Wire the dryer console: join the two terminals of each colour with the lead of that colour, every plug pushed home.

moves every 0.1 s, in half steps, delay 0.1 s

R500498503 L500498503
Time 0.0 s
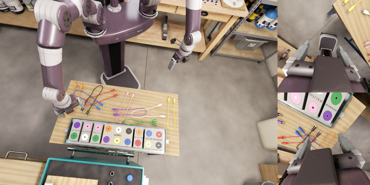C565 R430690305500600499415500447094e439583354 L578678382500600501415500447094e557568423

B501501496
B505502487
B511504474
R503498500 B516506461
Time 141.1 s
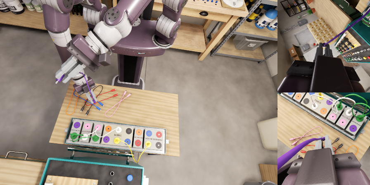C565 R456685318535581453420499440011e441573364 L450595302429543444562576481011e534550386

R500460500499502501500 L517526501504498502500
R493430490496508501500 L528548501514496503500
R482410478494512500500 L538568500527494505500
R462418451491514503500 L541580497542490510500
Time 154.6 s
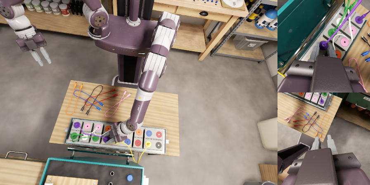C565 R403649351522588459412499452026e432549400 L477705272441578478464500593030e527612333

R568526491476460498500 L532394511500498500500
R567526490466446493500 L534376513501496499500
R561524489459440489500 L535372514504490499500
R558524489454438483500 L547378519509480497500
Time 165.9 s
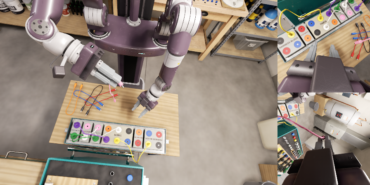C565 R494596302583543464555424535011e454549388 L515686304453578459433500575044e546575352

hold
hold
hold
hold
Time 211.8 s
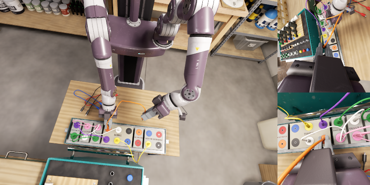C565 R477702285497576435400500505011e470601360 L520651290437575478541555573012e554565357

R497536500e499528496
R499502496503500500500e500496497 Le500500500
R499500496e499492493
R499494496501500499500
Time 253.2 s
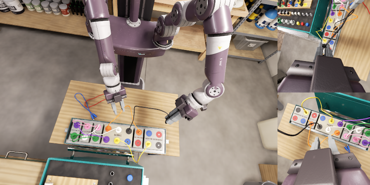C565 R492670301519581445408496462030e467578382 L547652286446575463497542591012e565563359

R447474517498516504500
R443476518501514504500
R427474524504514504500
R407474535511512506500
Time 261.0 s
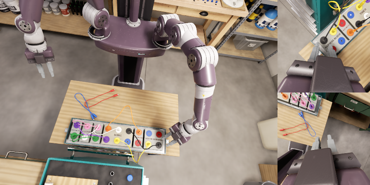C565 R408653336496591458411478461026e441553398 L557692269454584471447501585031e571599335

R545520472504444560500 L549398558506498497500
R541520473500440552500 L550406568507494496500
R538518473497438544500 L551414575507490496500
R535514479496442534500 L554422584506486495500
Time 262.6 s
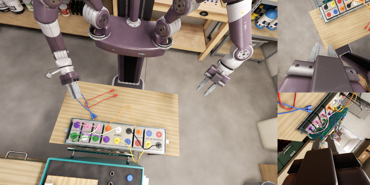C565 R437675317536550421579439497026e428578378 L593648322471589465423500564031e574552383

R517546495465432533500
R513552496466434537500
R511558498466436540500
R510564499469438543500
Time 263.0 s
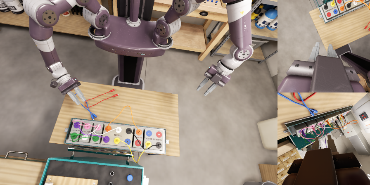C565 R441685315560545434580467551026e420593371 L593648322471589465423500564031e574552383

R507572502473442542500
R506576500480460532500
R506570500489478518500
R504540502496492507500
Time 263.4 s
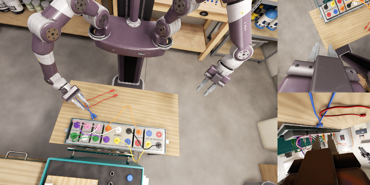C565 R443702314569552450559498581026e418606365 L593648322471589465423500564031e574552383

hold
hold
R499498501
hold
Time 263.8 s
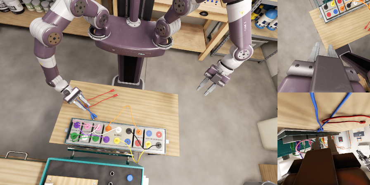C565 R443705315570553451558500582026e417611364 L593648322471589465423500564031e574552383

R509500495504500507486
R539502472517500528500
R565506450532500546500
R568512450539502554500
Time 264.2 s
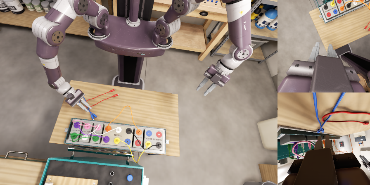C565 R448706310562566457558500582012e423607361 L592647322472589465423501564031e574552383

R555516459539502557500 L503500503
R535520473535502552500
R519522482531502548500
R509526489521502535500
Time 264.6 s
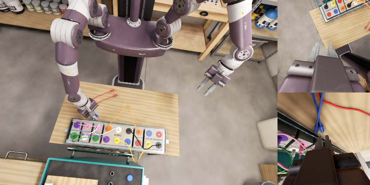C565 R459710302530593479559499581012e445597349 L593648322471589465423500564031e574552383

R502530496
R496530504e501522483 Le501502499
R493532507
R491534508
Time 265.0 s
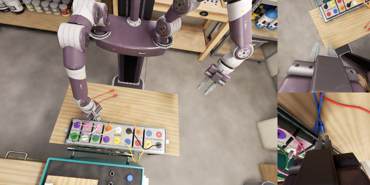C565 R460712300519597483559503580012e451597343 L593647324471589465423500564031e574552383

R491534508507502499488
R491534508507502499500
hold
R496502496500500500505 L497500497
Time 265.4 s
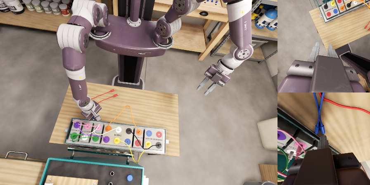C565 R460712301519597483559502581000e451597343 L593648323471589465423500564031e574552383

hold
R496502496501502501500
R496504498
hold
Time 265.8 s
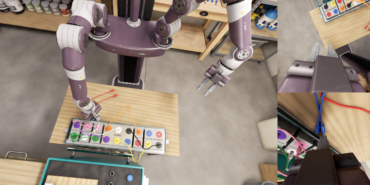C565 R460712300519597483559502581000e451596344 L593648322471589465423500564031e574552383

R496502501499498499500
R497494506500490497500
R498490510500476494526
R497488514499458493500
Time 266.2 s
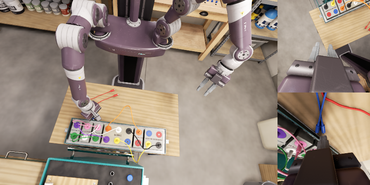C565 R460711300521597485554502584001e451596344 L593648322471589465423500564031e574552383

R495490515499446490500
R495498515500444489500
R497500511500456492500
R498500507
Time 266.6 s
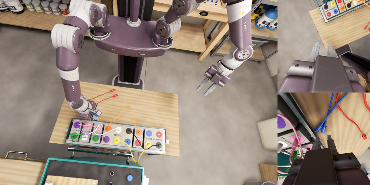C565 R459710303531595494519500598026e447597344 L593648322471589465423500564031e574552383

R500498506501494499500
hold
hold
R504508502
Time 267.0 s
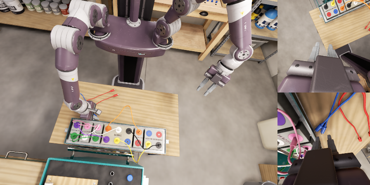C565 R459710304532595496513499599026e446598344 L593648322471589465423500564031e574552383

R510516502497502500500
R507516502497504500500
R500512503500510500500
R494506503500524500500
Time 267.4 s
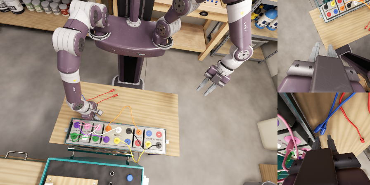C565 R461713304532595495515500599026e447600343 L593648322471589465423500564031e574552383

R491504503500538500500
R490502504499542501500
R490504507499540501500
R491502505500536500500
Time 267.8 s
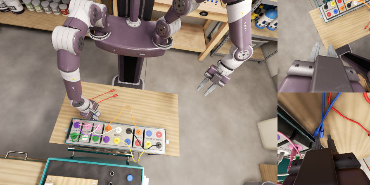C565 R459714304529595486541501591026e446599344 L593648322471589465423500564031e574552383

R491502505500530500474
R493502504500518500500
R497502503
hold
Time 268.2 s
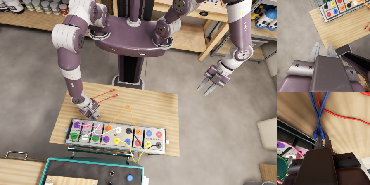C565 R458715305527595481557500582011e446598345 L593648322471589465423500564031e574552383

R500500503
R501498507
R502494511
R505494517
R508498523500500500500
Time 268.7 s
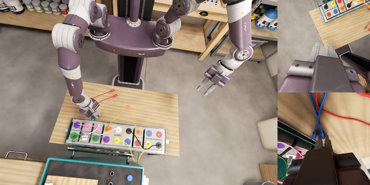C565 R458715305527595481557500582011e447598346 L593648322471589465423500564031e574552383

R508500520
R505502514500500500510
R501502507500500500509
hold
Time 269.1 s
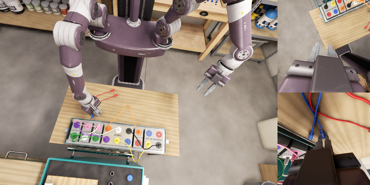C565 R460715309526595481557500582013e448597348 L593648322471589465423500564031e574552383

hold
R500496503
R500486503
R500474503497500497518
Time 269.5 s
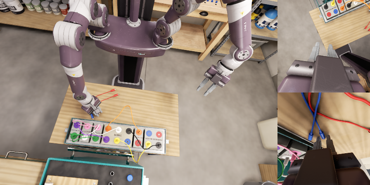C565 R460715309526595481557500582020e448597348 L593648322471589465423500564031e574552383

R497466506485500478500
R493462510475502458500
R484464512466502449500
R475472515464502449500
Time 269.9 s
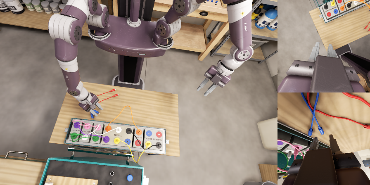C565 R459708310540587472557500582038e442595354 L593648322471589465423500564031e574552383

R470480517464502449500
R468486522466502452500
R478492518478502468500
hold
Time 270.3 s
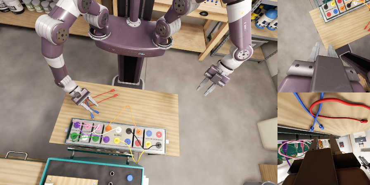C565 R453704314566558452558501581038e425605361 L593648322471589465423500564031e574552383

L501498504
hold
hold
hold
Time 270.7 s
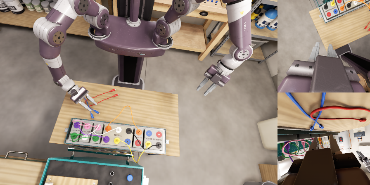C565 R452704315569553450559500581038e423608362 L593648322471589465423500564031e574552383

R507512493501492501488
R515526486503486506500
R516532488504484507500
R512532492504484507500
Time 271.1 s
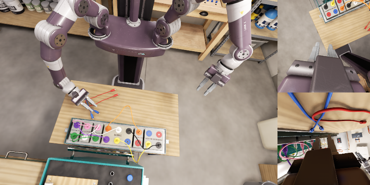C565 R454708313571555456553500585026e424612358 L593648322471589465423500564031e574552383

R507532496
R503528497
R500516500
R500506503500500500474
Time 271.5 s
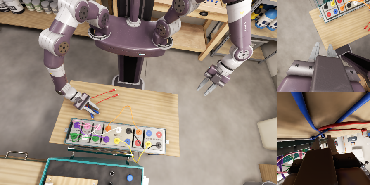C565 R456714311572557461548500588026e425617356 L593648322471589465423500564031e574552383

hold
hold
hold
hold
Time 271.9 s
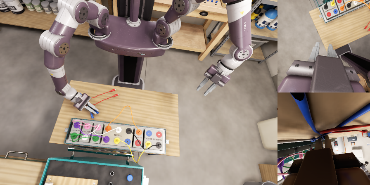C565 R456714311572557461548500588011e425617356 L593648322471589465423500564031e574552383

hold
R500466503 L500498503500500500514
R499428501500498500500
R497396506
R497384511
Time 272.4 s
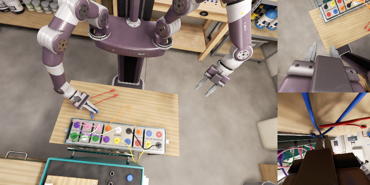C565 R455707311572558461548501588010e426611357 L593648322471589465423500564045e574552383

R497380514 L500498503
R495382515
R492384518
R489384521
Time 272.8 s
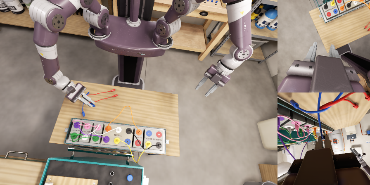C565 R454683313572558461548501588010e428589365 L593648322471589465423500564045e574552383

R488384522
R488384522501500499500
R487384521504504496500
R487386518507508493500
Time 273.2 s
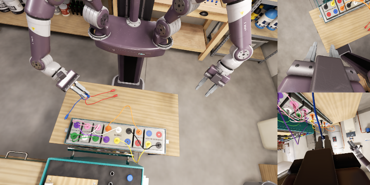C565 R452658318571558460548501588010e433571377 L593648322471589465423500564045e574552383

R490384512512514486500
R493384507516522482500
R503384500522526480500
R516386493525526477500
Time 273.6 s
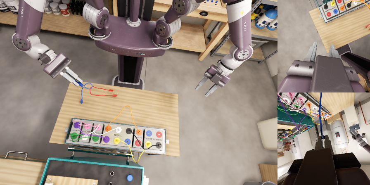C565 R450634320571555457557489581010e439560389 L593648322471589465423500564045e574552383

R533386486528528477500
R550390478529528476500
R576404473531528474500
R599424468532528476500 L497502500
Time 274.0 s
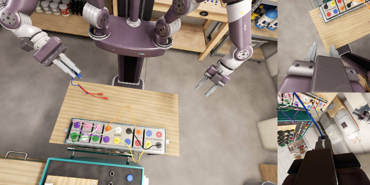C565 R457610317571552453568463563010e447552397 L593648322471589465423500564045e574552383

R614448467529526478500 L482520489497502503500
R623466468526524478500 L463542475496506507500
R626478468522526480500 L445562461493508510500
R626488468518528481500 L432574454488510511500
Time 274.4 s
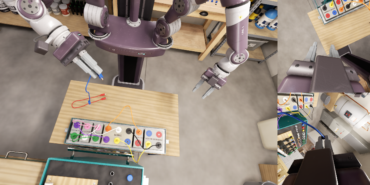C565 R481598309571551451570440539010e454549401 L589653320469588464424499565045e575554380

R626492468512528483500 L428580452487510512500
R624494469506530486500 L429580454487510509500
R626496470502528487500 L429580454487510507500
R623498473498524489500 L431578455488510508500
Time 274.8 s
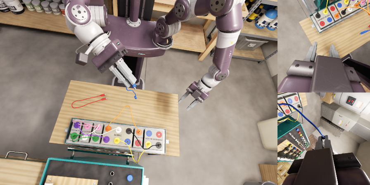C565 R508596301566548442568428517010e460549400 L574670309459582461429499571045e578564366

R605498478496518493500 L439568461491508505500
R583498486 L453552470494504503500
R545498496499502499500 L472526485
R513498502 L489506497
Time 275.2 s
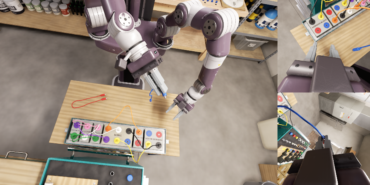C565 R531596296560544433565425509010e467551394 L562685301453578459434500575045e577577353

R498498504499500499500
R496498504
hold
hold
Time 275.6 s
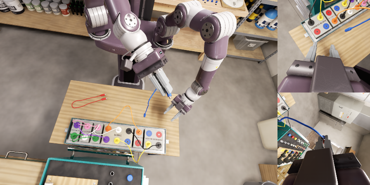C565 R533596296561543433564424509010e468551394 L560686300453578458434500575045e576578352

R499500501
hold
hold
hold
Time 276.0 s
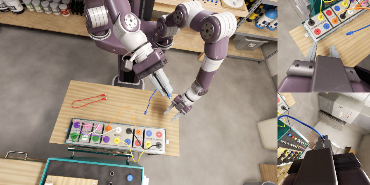C565 R533596295560543433565424509010e468551393 L560686300453578458433500575045e576578352

hold
hold
hold
hold
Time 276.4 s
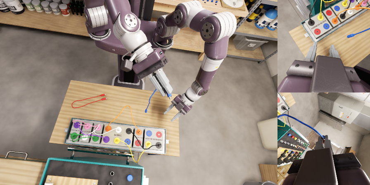C565 R533596296560543433565424509010e468551393 L560686300453578458433500575045e576578352

hold
hold
hold
hold
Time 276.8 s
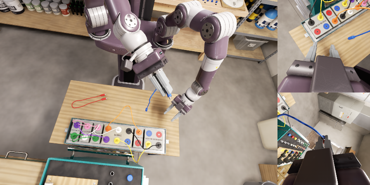C565 R533596296560543433565424509010e468551393 L560686300453578458433500575045e576578352

hold
hold
hold
hold
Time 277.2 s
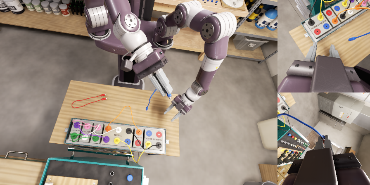C565 R533596295560543433565424509010e468551393 L560686300453578458433500575045e576578352

hold
hold
hold
hold
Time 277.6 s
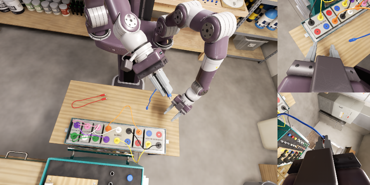C565 R533596296560543433565424509010e468551393 L560686300453578458433500575045e576578352

hold
hold
hold
hold
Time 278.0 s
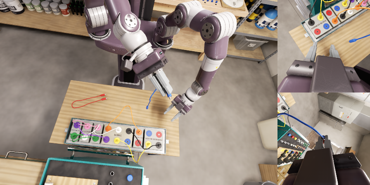C565 R533596296560543433565424509010e468551393 L560686300453578458433500575045e576578352

hold
hold
hold
hold
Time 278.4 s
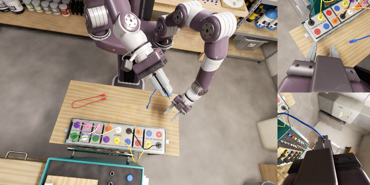C565 R533596296560543433565424509010e468551393 L560686300453578458433500575045e576578352

hold
hold
hold
hold
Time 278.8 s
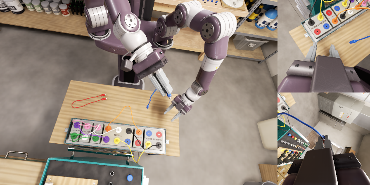C565 R533596296560543433565424509010e468551393 L560686300453578458433500575045e576578352

L479504530502500496500
L454512559503502492500
L426516579505506487500
L411520583509508486500
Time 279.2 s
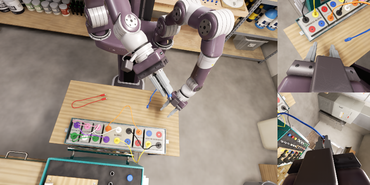C565 R533596295560544433565424509010e468551393 L554688308456581460434502575045e573576353

L409518560506510489500
L421512533502510496500
L453506511500506500500
L484502504
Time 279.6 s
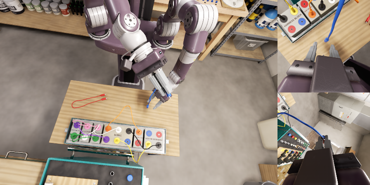C565 R533596296560543433565424509010e468551393 L537692319460585465439504579045e560575355

L499498501
hold
hold
L483498491499502499500
